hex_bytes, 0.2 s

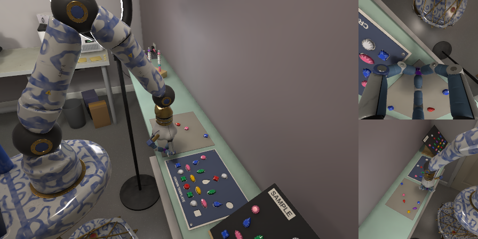R -48 605 590, -1 100 0, -53 0 85, 13, tips 0 -15 132, 12 7 132, -12 7 133. Base. Camera 1467, 1 60 80, 100 -1 0

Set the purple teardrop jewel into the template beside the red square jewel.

79F6F47B67FB802AAAFFF800800800800800800800800800800800800
